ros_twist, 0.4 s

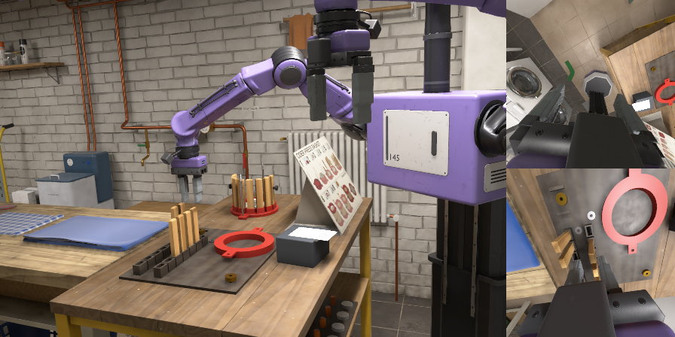R 537 -461 169, 0 0 -100, -62 78 0, 32. L 536 210 436, 0 0 -100, 0 -100 0, 94. Base. Camera 1006 772 494, -48 -86 -19, -87 49 -6

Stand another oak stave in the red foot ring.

right_twist: {linear: {x: 0.000, y: 0.009, z: -0.068}, angular: {x: 0.00, y: 0.00, z: 0.00}}
right_gripper: {position: 0.032}
left_twist: {linear: {x: 0.000, y: 0.000, z: 0.000}, angular: {x: 0.00, y: 0.00, z: 0.00}}
left_gripper: {position: 0.094}
cmd_vel: {linear: {x: 0.000, y: 0.000}, angular: {z: 0.000}}
